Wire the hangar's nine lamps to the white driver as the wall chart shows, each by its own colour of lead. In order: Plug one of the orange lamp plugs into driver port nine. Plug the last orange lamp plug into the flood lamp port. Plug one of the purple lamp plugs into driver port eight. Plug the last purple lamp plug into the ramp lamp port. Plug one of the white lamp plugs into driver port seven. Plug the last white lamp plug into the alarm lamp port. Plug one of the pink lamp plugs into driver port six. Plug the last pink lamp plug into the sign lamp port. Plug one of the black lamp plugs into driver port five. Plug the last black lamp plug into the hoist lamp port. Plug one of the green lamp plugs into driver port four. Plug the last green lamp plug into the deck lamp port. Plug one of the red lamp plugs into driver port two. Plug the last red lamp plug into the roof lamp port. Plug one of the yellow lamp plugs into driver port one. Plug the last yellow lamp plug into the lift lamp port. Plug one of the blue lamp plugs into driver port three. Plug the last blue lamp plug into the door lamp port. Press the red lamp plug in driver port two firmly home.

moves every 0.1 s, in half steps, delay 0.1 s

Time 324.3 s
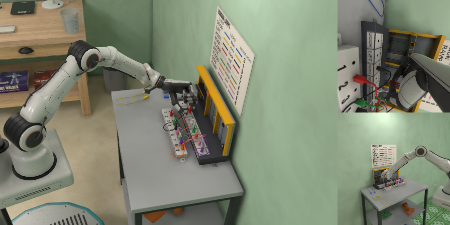C540 R544779587547549427585498553000t526551654i526579656m510564589r485561579l468560572e431683551

R500532498492498509500t501508497i502492496
R498526498495498505500t501510496i502490495
R498520498t499513494i502487493
R500514498t499509496i501490496
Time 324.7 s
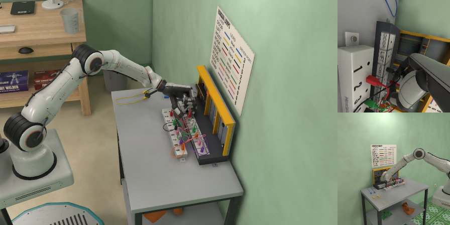C540 R544785587545548425584505553000t526551654i526579656m510564589r485561579l468560572e433687552

R500512498
R498508498503500497500
R497508497503500495500i502490495
R497508497506500493500
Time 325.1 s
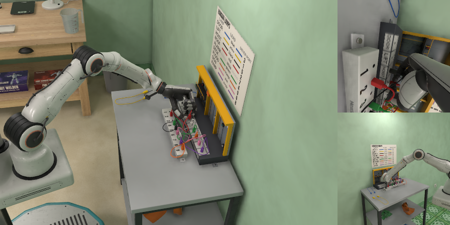C540 R544788587546548425585502553000t524552654i526579657m510564589r485561579l468560572e433688553

R497508495506500493500t501512495i502488494
R497508495503500495500t502514494i503486492
Rt503515493i503484491
Rt504517492i504482490
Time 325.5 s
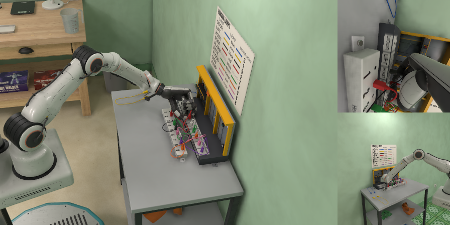C540 R544788587548548427584497554000t523552654i526579657m510564589r485561579l468560572e433688553

Rt504519490i504480488
R499506494498500502500t504520490
R499498494496500507500
R499492496493500513500i504479487
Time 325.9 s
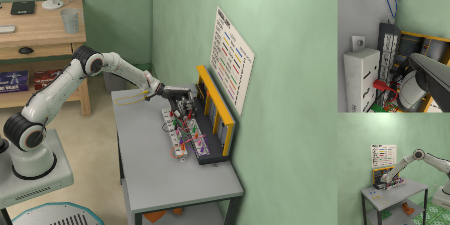C540 R544788587548548426584498554000t523552654i527579657m510564589r485561579l468560572e433689553

R501488496
R500484498
R498488498t504519491i504481489
Rt503514493i503484491m500500499r500501499
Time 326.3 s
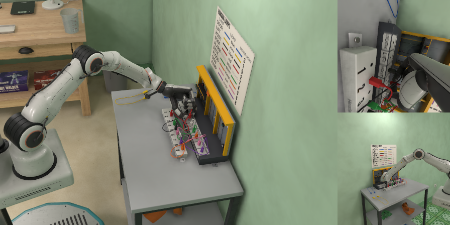C540 R544786587545548425584504554000t523552654i526579657m510564589r485561579l468560572e433687553

Rt502510496i502489494m500501498l500500499
Rt502509496m500500499
Rl501500500
Rm500500501
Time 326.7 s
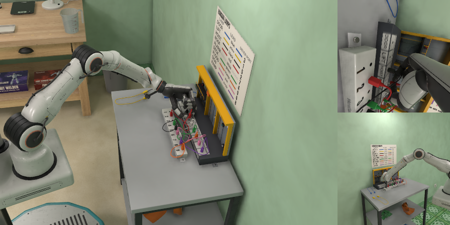C540 R544786587545548425584504554000t524552655i526579657m510564587r485562578l468560571e433687553

R500496498500500502500
R501496496
hold
hold
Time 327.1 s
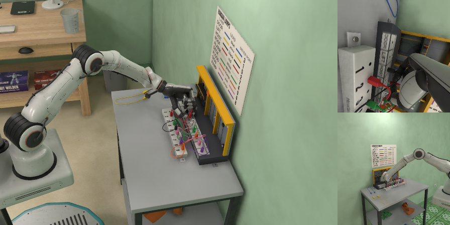C540 R544786586545548425584505554000t524552655i526579657m510565588r485562578l468560571e433687552

hold
R498500498510502492500
R498500498520502484500
R497502495522500482500t501511495i502488494m500499501r500500501l501499501
R497502495520500484500t502513494i503486493
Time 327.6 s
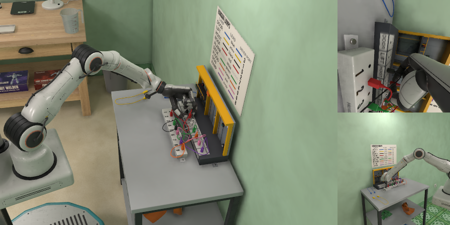C540 R544786587548552429585493553000t524552654i526579657m510565588r485562578l468560571e432685552

R499504496513500488500t502515493i503484491
R500506498t503517492i504483490
R498508498500500498500t503516492
R497508497500500498500t502512495i500487493m500501499r500501499l500501499
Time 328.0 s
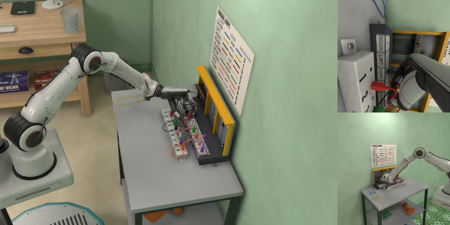C540 R544788587552554433584484552000t524552654i529579657m510564589r486561579l469559572e432685552

R495510497500500498500i491491495r500500499l500501500
R495510495501502496500t504513494i493488493
Rt504515493i500484491
R501504494500500500500t505518491i503481489m500500501
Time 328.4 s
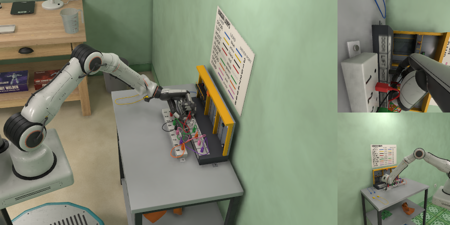C540 R544789587553553434584481551000t521552654i527579657m510565588r486562579l468560572e433686553

Rt505519490i502480487
Rt506520490i503479487
hold
hold
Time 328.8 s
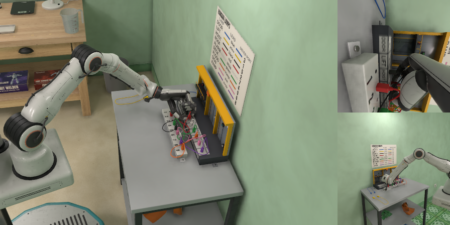C540 R544789587553553434584481551000t521552654i526579657m509565589r486562579l468560572e433686552

R501504494
R502508492500500498500
R502510490503500497500
R500514490503502497500
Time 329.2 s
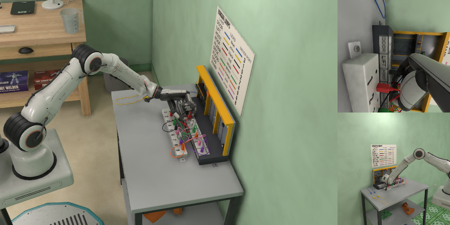C540 R544790587554553435583479552000t520552654i526579657m510565589r486562579l468560572e433687552

R500516490501502496500
R500520490501500496500
R500520490501500496500
R500522490501502496500
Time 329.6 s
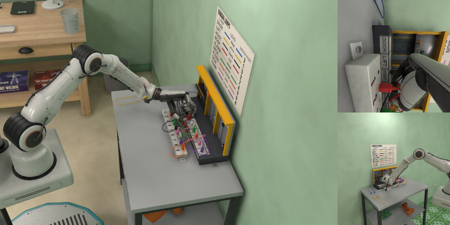C540 R544790587555553436582476551000t520552654i526579657m510565589r486562579l468560572e433687553

R500524490
hold
R502510490495502503500
R504502491492500507500
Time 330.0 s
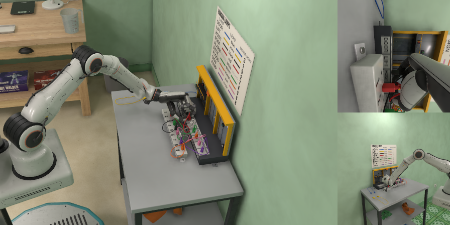C540 R544791587555553436583475551000t519553654i526579658m510565589r486562579l468560572e433688553

R504498493492500509500
R503498495492500509500
hold
hold
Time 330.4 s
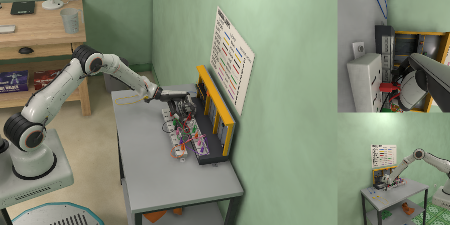C540 R544791587552554434584483552000t520552654i526579658m510565589r486562579l468560572e433687553

R498498498500500500500
hold
hold
hold
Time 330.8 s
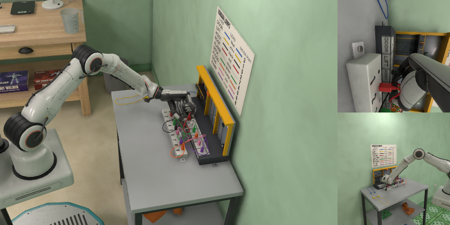C540 R544791587552554434584483552000t520552654i526579658m510565589r486562579l468560572e433687552

Rl501499501
Rt506517491i504482488m500499501r500499502
Rt505507496i502494494m500500503l501499502
Rt504495500i499506498m500496510r500495509l502496508
Rt504492501i499510499m499499509r500498508l501497511
Rt503491502i498511501m499499508r500499506l501498509
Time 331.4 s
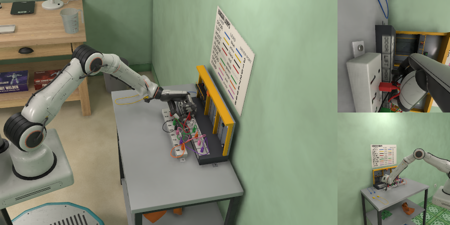C540 R544791587552554434584483552002t523549653i525584656m509561598r486557587l470556580e433687552

Rt502492502i499506501r500500503l500500505
Rt502494501i500501500m500500503r500500503
Rt502495501i500499500m500500503r500500503
Rm500500503r500500503
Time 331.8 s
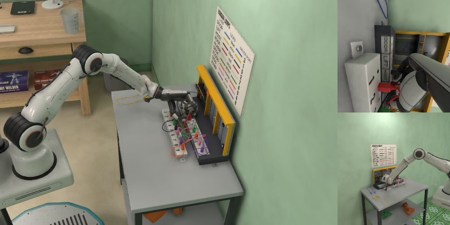C540 R544791587552554434584483552012t524543654i525590657m509562602r486558591l469555585e433687552

Rm500500503
R498490498t503498502
R498470498498502500500
R496450501t502500501
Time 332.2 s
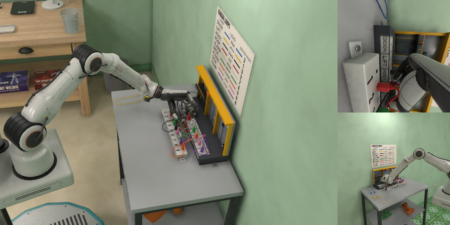C540 R544789587552554434584484552014t526541655i525590657m509562605r486558593l469556585e433686552

R488438510t499503500
R479446524t498503499
R470464537
R467478542t499501499
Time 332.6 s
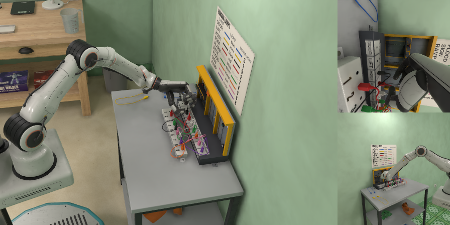C540 R541778591551554433584484552011t525543655i525590657m509562605r486558593l469556585e429681551

R467480538
R476486526
hold
R498498500500500500500
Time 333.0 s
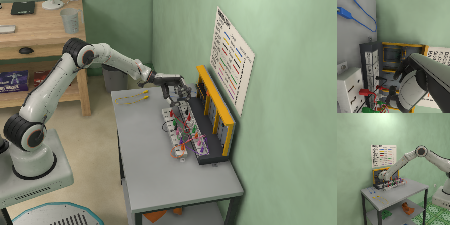C540 R535775598551553433584484551011t524544654i525590657m509562605r486558593l469556585e425681554

hold
hold
R498500502506502499500
R496500507515506499500
R494502511521510498500
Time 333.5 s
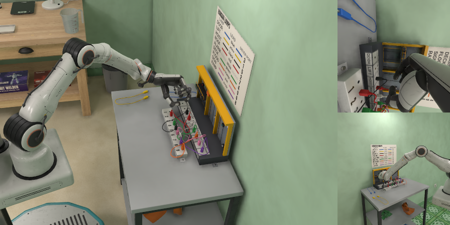C540 R535775599551555434584483551011t524544654i525590657m509562605r486558593l469556585e425681554

R493502515525512497500
R492504517529512496500
R490504518529514496500
R488506518531516498500
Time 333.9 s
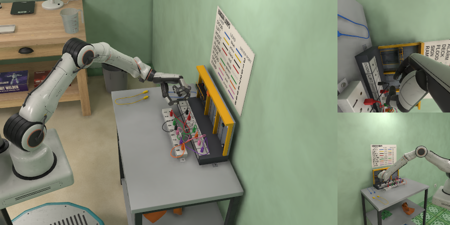C540 R533777603547565441588472539011t524544654i525590657m509562605r486558593l469556585e425681555

R488506520531516498500
R488506520531516498500
R486506519531516498500
R484506519529516498500
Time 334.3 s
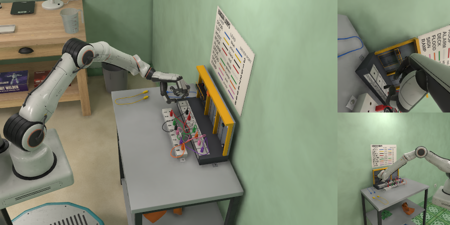C540 R531780608542577453591464521011t524544654i525590657m509562605r486558593l469556585e424682556

R482506519529516498500
R480506518531518498500
R480506518531518498500
R475506519529518498500
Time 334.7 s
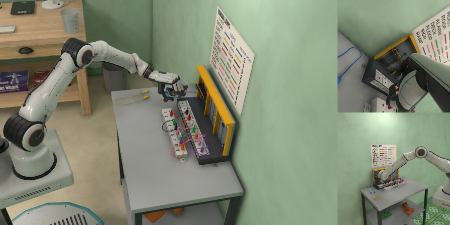C540 R527782614538586467591459500011t524544654i525590657m509562605r486558593l469556585e423683557

R471506520529518500500
R469506520529518500500
R468506518529518500500
R464508517529518500500
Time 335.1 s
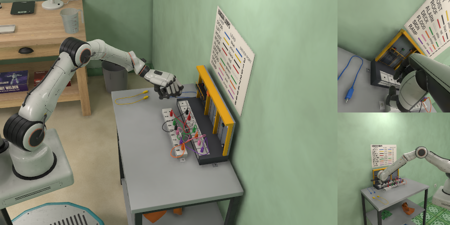C540 R520784620536592484589461475011t524544654i525590657m509562605r486558593l469556585e420682559

R459508518529520500500
R457508518526520501500
R454510517526520501500
R449510518528522502500
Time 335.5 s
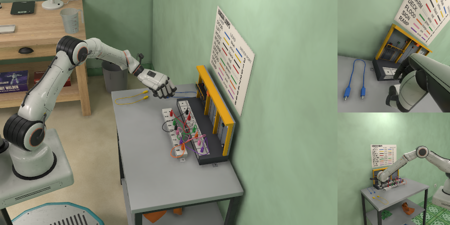C540 R511787626535594500583469455011t524544654i525590657m509562605r486558593l469556585e416681560

R445510517528522502500
R443508519526520501500
R441508518526522501500
R439508516524522501500
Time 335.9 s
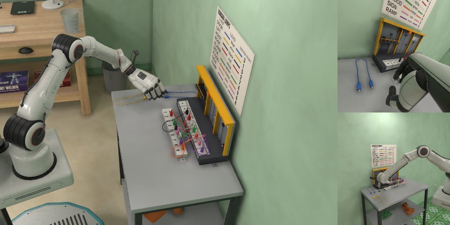C540 R499789631536592514574481436011t524544654i525590657m509562605r486558593l469556585e411680562

R439510516522520503500
R446508515520518502500
R450508512518516502500
R457506509516514503500
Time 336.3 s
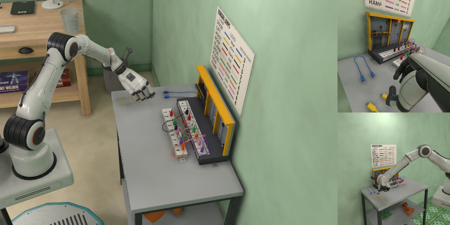C540 R488791635539589523565492424011t524544654i525590657m509562605r486558593l469556585e407679563

R466504507512512502500
R479500504508508502500
R492500500
hold
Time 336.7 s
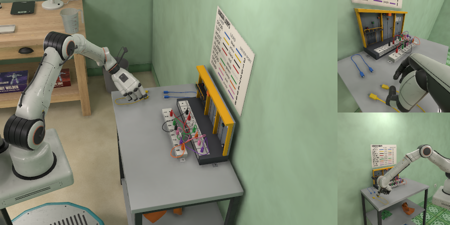C540 R480792637541587528557500418011t524544654i525590657m509562605r486558593l469556585e404679564

hold
hold
hold
R500500498
R515510507500498500500
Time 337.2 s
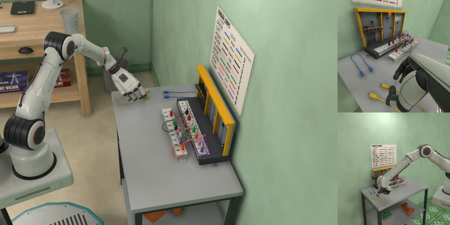C540 R480793637540587528557500418011t524544654i525590657m509562605r486558593l469556585e405679564

R528522514500496500500
R530530514
R522532511
R513530505502498498500
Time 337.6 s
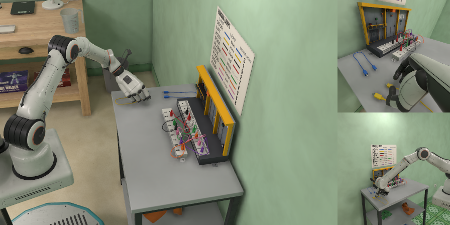C540 R486798641539587528559500419011t524544654i525590657m509562605r486558593l469556585e407684566

R506524501
R500514500500498500500
R498506500
R498502498
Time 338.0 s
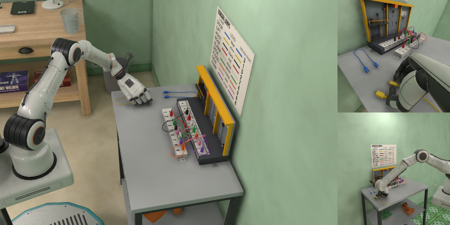C540 R487803641539587529559500420010t524544654i525590657m509562605r486558593l469556585e409689568

hold
hold
Rt500504500i500495500
hold
Rt500504500i501495500
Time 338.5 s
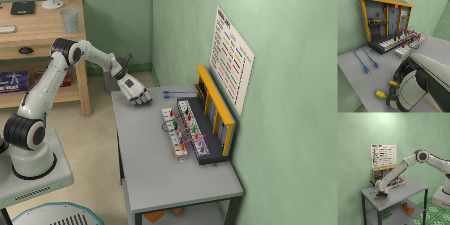C540 R487803641539587529560500420008t525545654i525588656m509562605r486558593l469556585e409689568

Rt500503500i501495500
Ri501495500
Rt499503500i500495500
Rt499503500i500495500
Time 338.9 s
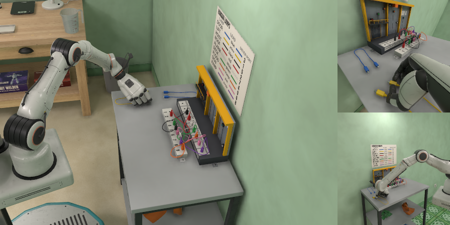C540 R487804641539587529560500420001t525549654i526582657m509562605r486558593l469556585e409689568

Rt499504500i500495500
Rt500502499i501497498l501500499
Rt501509496i502491495m500500496r500500497l501501497
Rt502514493i503486492r500500496l501501496
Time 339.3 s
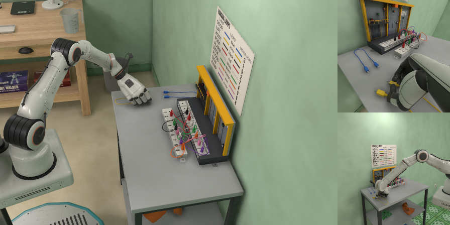C540 R487803641539587529560500420000t525550655i526580657m509562605r486558593l470556585e409689568

Rt501515493i502485492m500500495r500500496l501501496
Rm500500495r500500496l501501496
Rt501513494i503487493r500500496
Rt502515493i503486492m500500496r500501496l500501497
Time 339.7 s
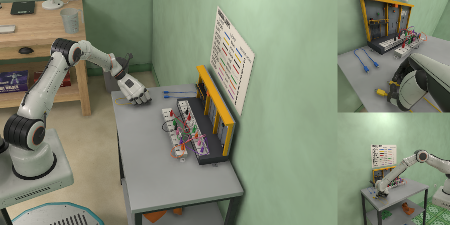C540 R487804641539587529560500420000t525551654i526579656m509562599r486558588l470557580e409689568

Rm500500496r500501496l500500497
Rm500500496r499501496l500501497
Rm500500496r499501496l500501497
Rm500501496l500501497
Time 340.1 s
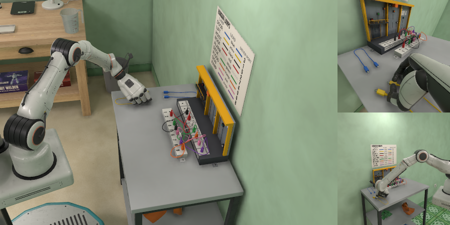C540 R487804641539587529560500420000t525551654i526579657m509562594r486558583l470558575e409689568

Rr500502498l500501498
hold
Rm500501499r500502499
hold
R501486496500498498500
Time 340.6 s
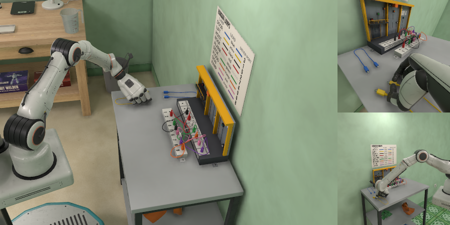C540 R487804641539587529560500420000t525551654i526579657m509563589r486561580l469560573e409689568

R503462495500496498500
R506452491496492499500t501513494i502487493
R513466486486484499500t502515494i503486492
R518482481480478500500
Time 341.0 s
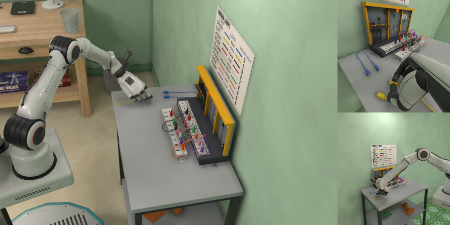C540 R488797640538588529564497423000t524551654i526579657m509564589r486561580l469560573e408684565

R519486479478478499500
R519484477476476499500i500485492
R519486479474476499500
R519486479476478499500
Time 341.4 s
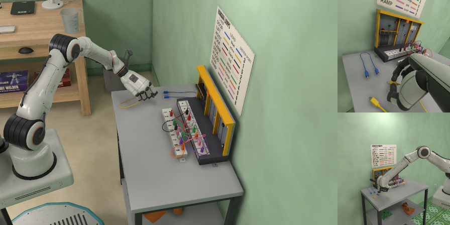C540 R492794635534592518577484438000t524552654i527579657m509564589r486561580l469560573e410681563

R519486479476478497500
R519486479474478497500
R518486481474478499500
R519488479474478499500
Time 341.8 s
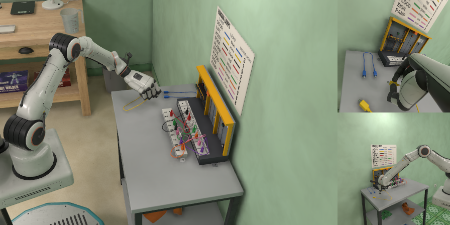C540 R496792631533594505586473456000t524552655i526579657m509564589r486561580l469560573e411679561

R517488479476478499500
R517486479476480499500
R519484479474480499500
R519488479474480499500
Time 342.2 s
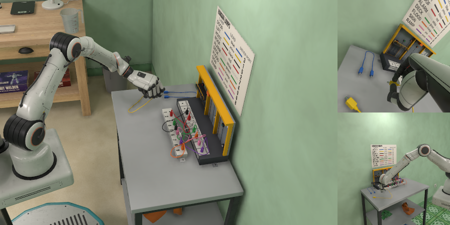C540 R500790627533594494591467474000t524552655i526579657m509564589r486561580l469560573e412678560

R518488481474480497500
R516488481474480497500
R516488481472480498500
R518488481472480498500
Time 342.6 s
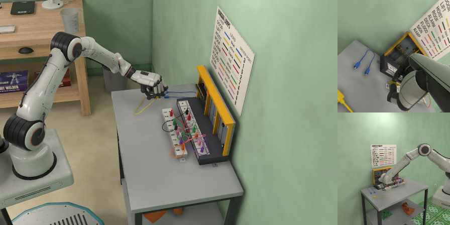C540 R505787621536590477593462499000t524552655i526579657m509564589r486561580l469560573e413677558

R518488481474482499500
R516488481474482499500
R516488481472480498500
R516486481472482498500
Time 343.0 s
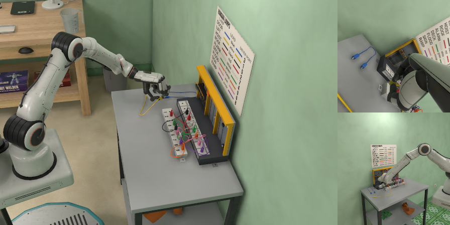C540 R508785617540585465591464518000t524552655i526579657m509564589r486561580l469560573e414676557

R518486481472482498500
R516488481472482498500
R516490481472482498500
R516490481472484496500
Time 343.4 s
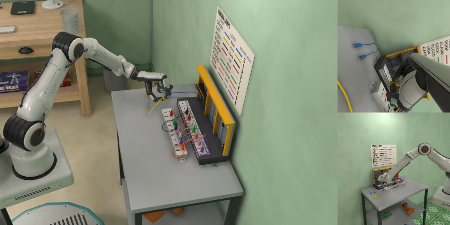C540 R513782613548573452586471541000t524552655i526579657m509564589r486561580l469560573e416675556

R516488481472484496500
R514490481472484498500
R514488483472484498500
R514492484474486499500
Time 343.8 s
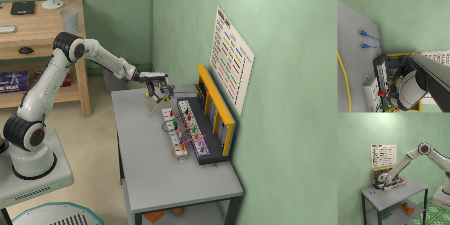C540 R517779608556561443580480557000t524552655i526579657m509564589r486561580l469560573e417675555

R511494486480490500500
R509500486482492500500
R508504490486492499500
R506506493490494500500
